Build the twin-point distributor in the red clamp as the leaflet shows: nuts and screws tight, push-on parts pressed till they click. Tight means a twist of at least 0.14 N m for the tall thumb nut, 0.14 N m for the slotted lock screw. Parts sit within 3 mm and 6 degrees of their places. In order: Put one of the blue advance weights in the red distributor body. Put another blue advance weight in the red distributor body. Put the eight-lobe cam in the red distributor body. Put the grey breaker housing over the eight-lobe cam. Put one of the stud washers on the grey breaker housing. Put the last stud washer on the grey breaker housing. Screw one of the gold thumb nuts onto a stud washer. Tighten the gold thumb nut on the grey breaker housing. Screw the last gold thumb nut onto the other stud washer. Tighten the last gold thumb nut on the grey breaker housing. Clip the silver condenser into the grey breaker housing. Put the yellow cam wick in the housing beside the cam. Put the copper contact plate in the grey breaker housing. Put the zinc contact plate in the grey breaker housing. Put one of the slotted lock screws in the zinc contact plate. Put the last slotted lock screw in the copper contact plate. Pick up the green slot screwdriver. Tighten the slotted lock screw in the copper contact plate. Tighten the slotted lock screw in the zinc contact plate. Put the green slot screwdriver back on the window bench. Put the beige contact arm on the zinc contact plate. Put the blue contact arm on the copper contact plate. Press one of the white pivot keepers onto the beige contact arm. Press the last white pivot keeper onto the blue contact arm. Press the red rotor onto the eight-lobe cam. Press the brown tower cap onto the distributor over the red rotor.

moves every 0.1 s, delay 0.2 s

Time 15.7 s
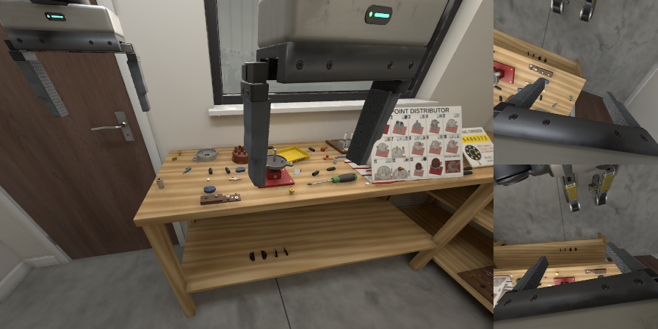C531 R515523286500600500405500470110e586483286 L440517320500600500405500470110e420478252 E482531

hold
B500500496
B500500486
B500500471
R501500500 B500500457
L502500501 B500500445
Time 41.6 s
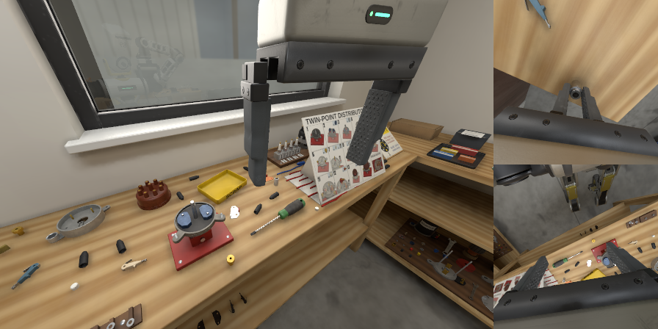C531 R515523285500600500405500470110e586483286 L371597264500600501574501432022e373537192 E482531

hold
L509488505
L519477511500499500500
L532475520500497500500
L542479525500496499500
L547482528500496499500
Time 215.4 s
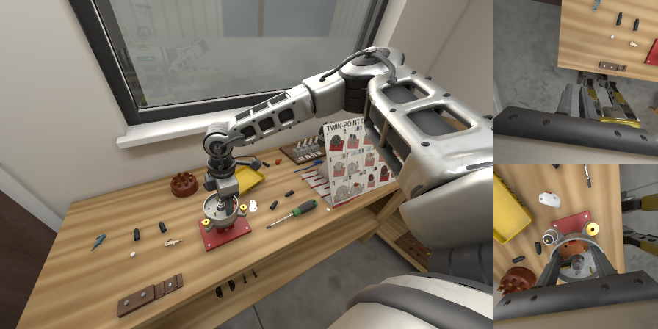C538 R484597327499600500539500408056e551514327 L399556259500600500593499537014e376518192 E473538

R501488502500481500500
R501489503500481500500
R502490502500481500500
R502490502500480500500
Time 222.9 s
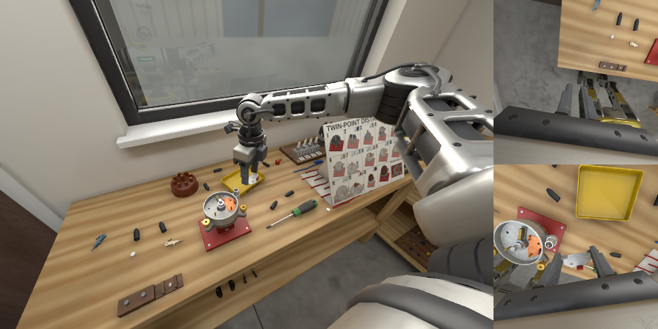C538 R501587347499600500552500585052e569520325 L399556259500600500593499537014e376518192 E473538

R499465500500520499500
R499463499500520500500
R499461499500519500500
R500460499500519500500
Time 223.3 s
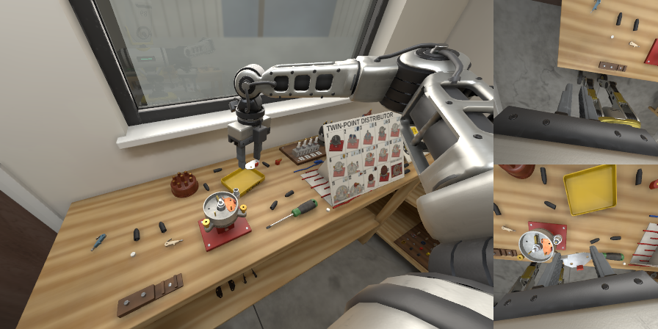C538 R501572347500600500574500567052e569514323 L399556259500600500593499537014e376518192 E473538

R500461499500519500500e496480494
R499463499500519500500
R498466499500519500500
R498471499499519500500
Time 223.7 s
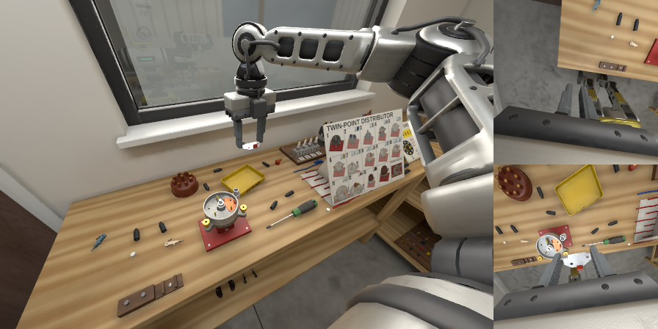C538 R501555346499600500590500543052e569507321 L399556259500600500593499537014e376518192 E473538

R498477498500519500500
R496484496500520500500
R493492493500520500500
R488511489500519500500
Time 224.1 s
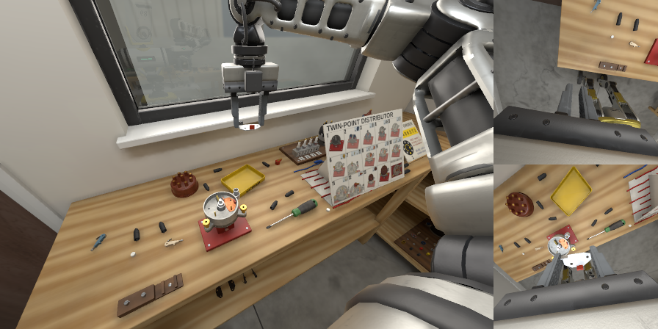C538 R500543346499600500599501516052e566501319 L399556259500600500593499537014e376518192 E473538

R485528487500519500500
R485535486499518500500
R486533487499518500500
R487529488500519500500e492502503
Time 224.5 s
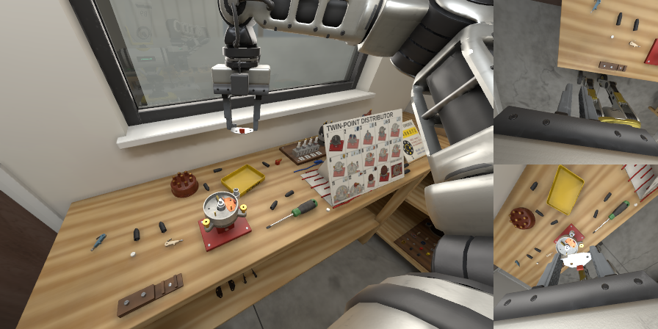C538 R496546342500600500599501487052e564500320 L399556259500600500593499537014e376518192 E473538

R488527489500520500500e491500502
R488527489500520500500
R487529488500519500500
R487530488500519500500
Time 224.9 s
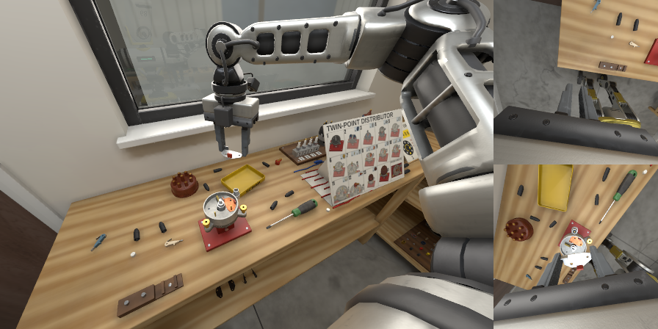C538 R490559336500600500592500460052e560501321 L399556259500600500593499537014e376518192 E473538

R487530487500519501500
R488529489500520501500
R488528489500520500500
R489525491500519500500
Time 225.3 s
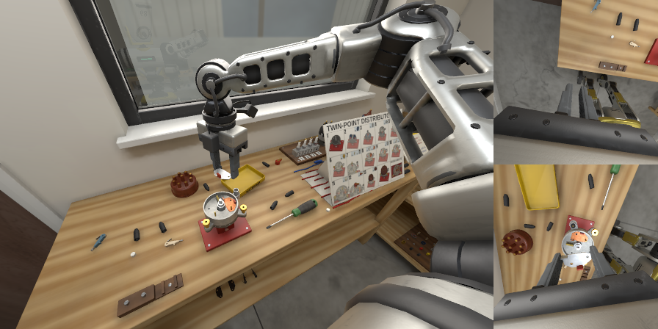C538 R484572331500600500577500436052e555504323 L399556259500600500593499537014e376518192 E473538

R490523491500518500500
R492520492500514500500
R493520493500509500500
R494521494
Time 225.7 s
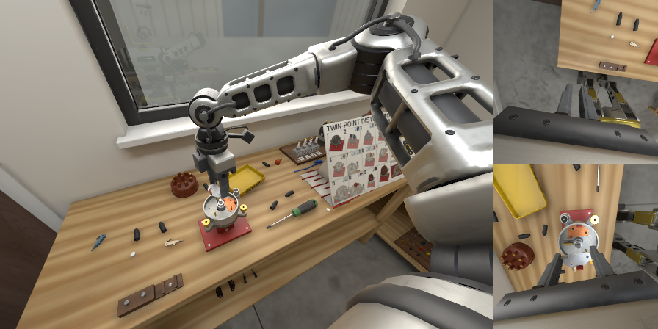C538 R480583327500600500556500417052e549506324 L399556259500600500593499537014e376518192 E473538

R495522495
R497514497
R499505499500501501500
hold
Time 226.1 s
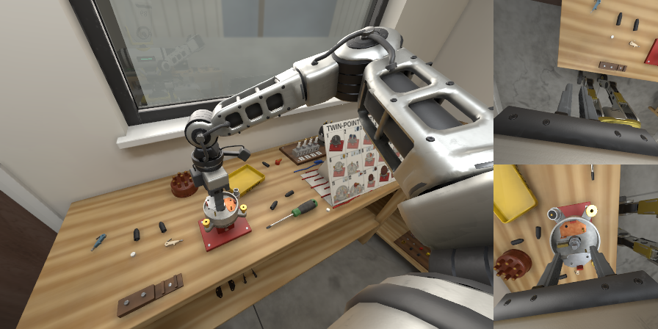C538 R477592324500600500549500413052e544510325 L399556259500600500593499537014e376518192 E473538

R500500500500500500500
hold
hold
R500501501
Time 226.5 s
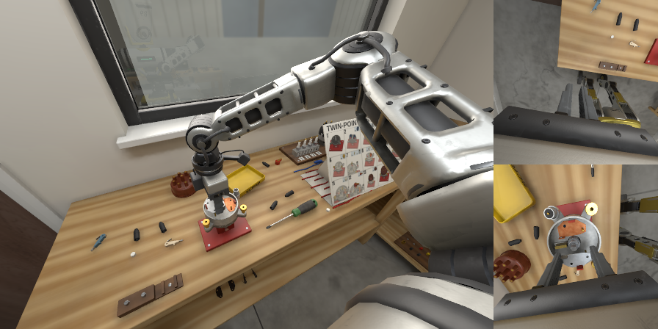C538 R477593324499600500549501413052e544510326 L399556259500600500593499537014e376518192 E473538

R500503501499500500500
R500506500
R500507500
R500505500
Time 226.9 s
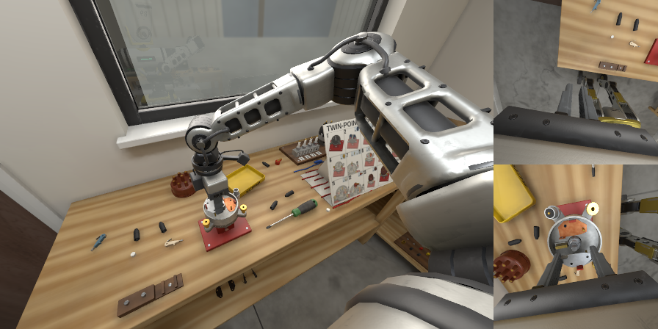C538 R477594324499600500549500413052e543511326 L399556259500600500593499537014e376518192 E473538

hold
hold
hold
R500503500 L505507503500505500506
R500507500 L511515506500511500500
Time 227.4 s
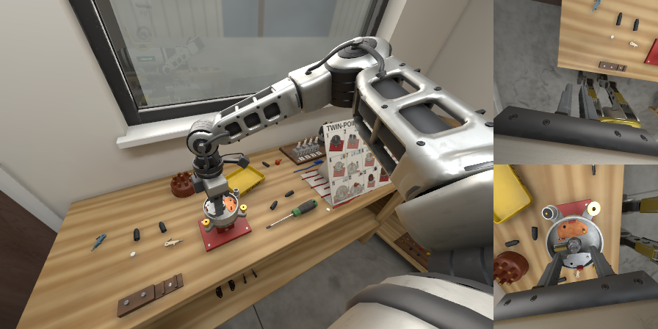C538 R477596324499600499549500413052e543512326 L399556259500600500593499537014e376518192 E473538

R500509500 L515521508500516500500
R500508500e496501500 L517523509500519500500
R500505500 L518524509500520500500
L518525509500520500500
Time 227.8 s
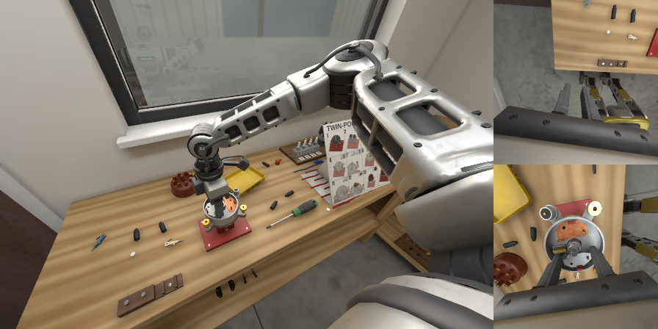C538 R477598324499600499549500413052e543513326 L403562261500600500597499523020e375518195 E473538

L518525510500520500500
R500498500500500499510 L518525510500520500500
R500485500500500499504 L518525509501519500500
R503471500500499500500 L518525509501519500500e501500522
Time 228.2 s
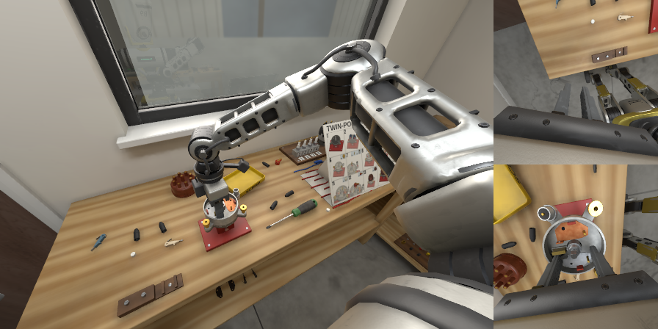C538 R477599324499600499549500413052e542513326 L411572265500600500600500494020e375518203 E473538

R516466501500495501500 L519524509500520500500e502499525
R530471501500491500500 L519524510500520500500
R538481501500487500500 L518525510500519500500
R539489501500483500500 L518525510500519500500
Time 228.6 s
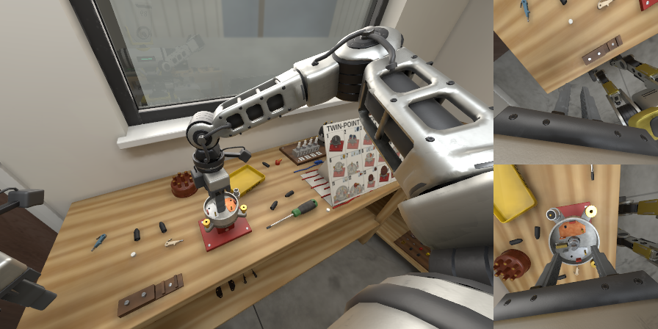C538 R479590325500600500551500414056e547508325 L419583269500600500594500465020e375518213 E473538

R543495502500481499500 L518525510500520500500
R548497502500481499500 L518524510500520500500
R552497502500482500500 L518525509501519499500
R554497501500482500500e554510478 L519525509501519499500
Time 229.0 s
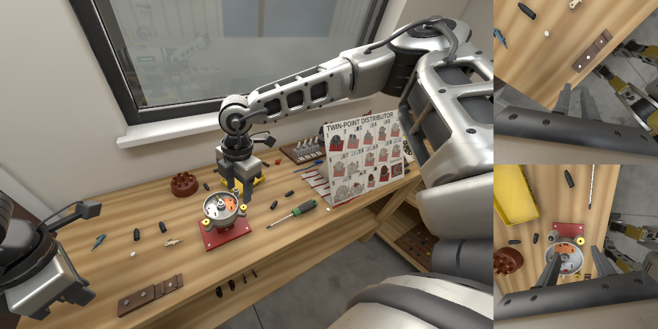C538 R496584325500600500570500428056e565507322 L426593273500600500580500440020e377521224 E473538

R554497501500482499500e553519475 L518524509500519500500
R552497502500483499500e551528473 L517523509500519500500e512508526
R545498502500485499500 L515520508500516500500
R534498501500488499500 L511516506500512500500
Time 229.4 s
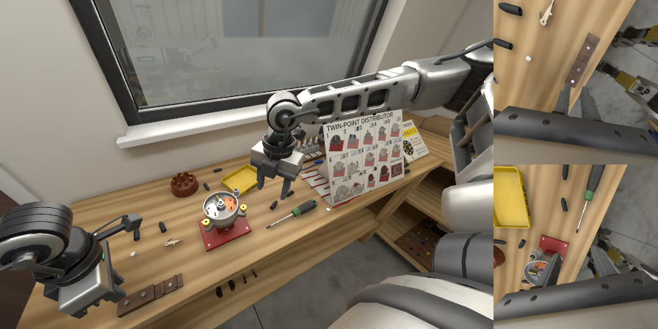C538 R518582326500600500586501449056e588513314 L434604277500600500559500420020e380525236 E473538

R519499501 L506509503500507500500
hold
R500500500
R499500500500500500500
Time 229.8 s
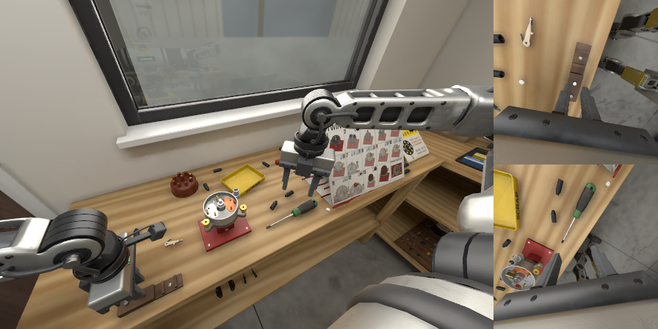C538 R533582326500600500593500464056e602522304 L439611280500600499543500410020e383528243 E473538

hold
R500500500
L500502500
L500511500
